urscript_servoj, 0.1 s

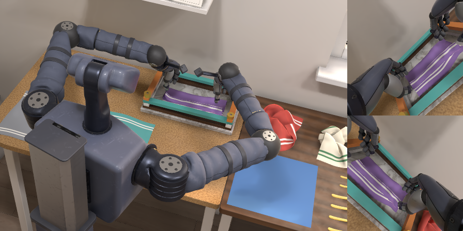R joints 86 33 -82 86 -110 63 -152, 648 -95 882, 0 0 -100, 89 46 0, 34, tips 15 22 124, 21 71 125, 4 71 125, -13 71 122, -27 73 109. L joints 101 30 -101 100 62 -73 80, 597 81 883, 0 0 -100, -100 -6 0, 32, tips 15 -23 125, 21 -70 125, 4 -71 125, -12 -71 122, -28 -73 109. Torso joints 561. Base. Camera -729 -630 2144, 65 33 -69, 52 -85 8
servoj([1.5036, 0.5769, -1.4226, 1.4943, -1.9226, 1.0916, -2.6502]) # right
rq_move(166) # right
set_thumb([0.015, 0.022, 0.124]) # right
set_index([0.021, 0.071, 0.125]) # right
set_middle([0.004, 0.071, 0.125]) # right
set_ring([-0.013, 0.071, 0.122]) # right
set_little([-0.027, 0.073, 0.109]) # right
servoj([1.7606, 0.5166, -1.7657, 1.7458, 1.0735, -1.2825, 1.4009]) # left
rq_move(169) # left
set_thumb([0.015, -0.023, 0.125]) # left
set_index([0.021, -0.070, 0.125]) # left
set_middle([0.004, -0.071, 0.125]) # left
set_ring([-0.012, -0.071, 0.122]) # left
set_little([-0.028, -0.073, 0.109]) # left
set_torso([0.561])
set_base([0.000, 0.000, 0.0000])

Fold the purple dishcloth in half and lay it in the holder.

servoj([1.4926, 0.5750, -1.4290, 1.4920, -1.9413, 1.0754, -2.6468]) # right
rq_move(173) # right
set_thumb([0.014, 0.022, 0.124]) # right
set_index([0.021, 0.069, 0.125]) # right
set_middle([0.004, 0.069, 0.125]) # right
set_ring([-0.013, 0.068, 0.122]) # right
set_little([-0.027, 0.070, 0.109]) # right
servoj([1.7472, 0.5164, -1.7708, 1.7382, 1.0601, -1.2715, 1.4011]) # left
rq_move(182) # left
set_thumb([0.015, -0.027, 0.124]) # left
set_index([0.021, -0.069, 0.125]) # left
set_middle([0.004, -0.069, 0.125]) # left
set_ring([-0.012, -0.068, 0.122]) # left
set_little([-0.028, -0.070, 0.109]) # left
